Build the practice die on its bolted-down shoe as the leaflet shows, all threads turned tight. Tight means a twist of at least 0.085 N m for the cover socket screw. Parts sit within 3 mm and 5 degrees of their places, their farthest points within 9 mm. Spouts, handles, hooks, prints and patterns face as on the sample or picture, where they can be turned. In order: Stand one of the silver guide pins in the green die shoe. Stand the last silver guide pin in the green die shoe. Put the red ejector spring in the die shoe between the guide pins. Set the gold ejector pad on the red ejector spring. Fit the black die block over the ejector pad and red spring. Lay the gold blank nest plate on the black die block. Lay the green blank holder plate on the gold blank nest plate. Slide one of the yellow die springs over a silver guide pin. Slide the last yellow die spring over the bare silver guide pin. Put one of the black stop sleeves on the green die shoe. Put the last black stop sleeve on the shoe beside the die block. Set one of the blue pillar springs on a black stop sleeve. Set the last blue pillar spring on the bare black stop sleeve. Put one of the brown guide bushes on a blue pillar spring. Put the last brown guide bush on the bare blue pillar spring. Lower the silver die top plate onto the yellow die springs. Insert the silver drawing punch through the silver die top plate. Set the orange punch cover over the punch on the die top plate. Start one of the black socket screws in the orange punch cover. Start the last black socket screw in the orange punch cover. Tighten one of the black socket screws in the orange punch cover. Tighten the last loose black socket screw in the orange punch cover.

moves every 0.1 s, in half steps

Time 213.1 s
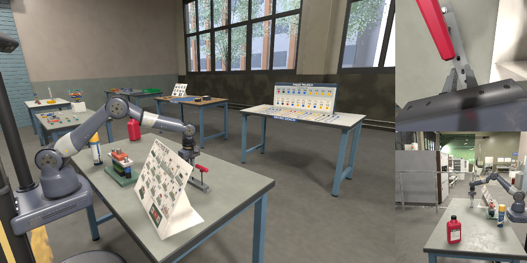C517 R487630499499600500426499433020e412537484

R516504484
R506502492
hold
hold
hold
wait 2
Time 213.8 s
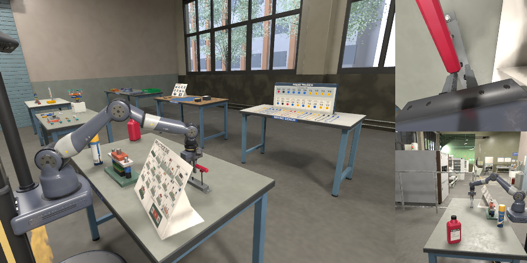C517 R490631497499600500426499433020e413539483

R496496500
hold
hold
hold
R500512498
R500526498500502498500
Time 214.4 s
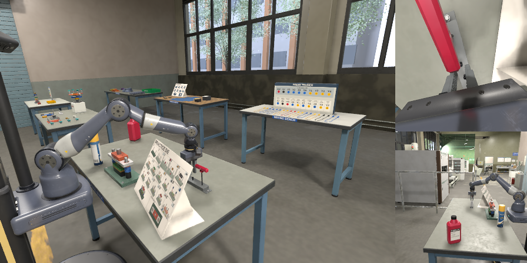C517 R490632497499600500426499433020e413539483

R500530498
R498526498
R498518498
R498510498
hold
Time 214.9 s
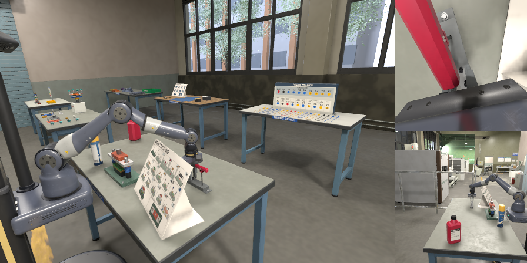C517 R490638497500600499426500433020e415542483

hold
R498498500500500500480
hold
hold
hold
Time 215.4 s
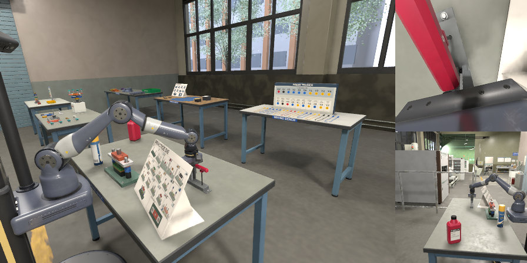C517 R490639497500600499426499433009e415542483

hold
hold
R498494500
R498474498
R498450500
R496430502
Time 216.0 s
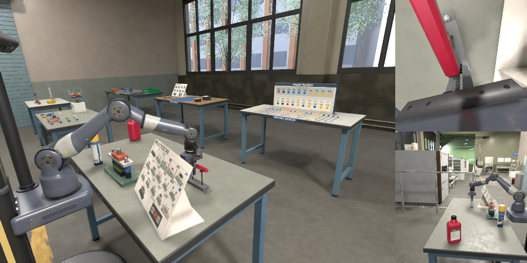C517 R490631497500600499426500433009e413540483

R490424512500498500500
R472440540500494500500
R454460570500490500500
R442472584500490500500
R436476586500488500500
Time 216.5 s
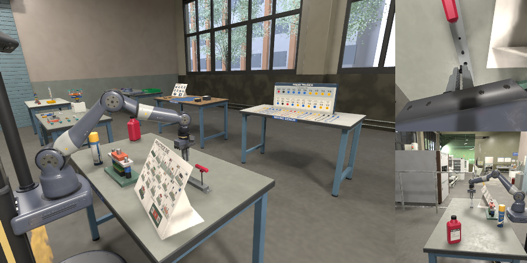C517 R480619513500600499430500428009e405530489

R428478578500488500500
R424476568502488502500
R414472558502486502500
R408472548500484500500
R404472534500484500500
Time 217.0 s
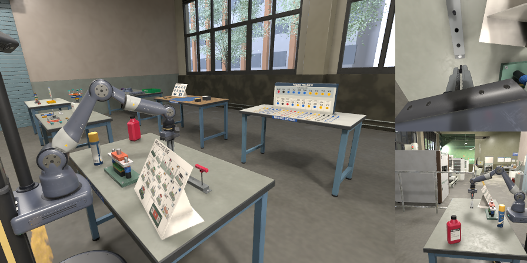C517 R458612530501600499441500419009e390518495

R400472520500484500500
R396472504500484502500
R396474494500486502500
R398476482500486502500
R400474474500486500500
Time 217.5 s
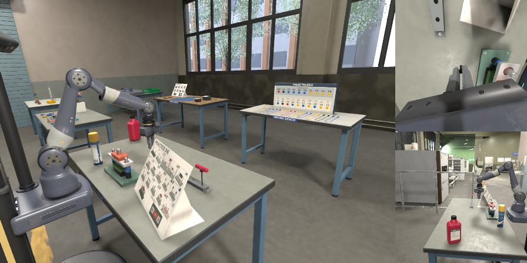C517 R430605529500600499453500412009e370505490

R400474472500486500500
R400476470500486502500
R402476470500486502500
R402476470500486502500
R410480472500488502500
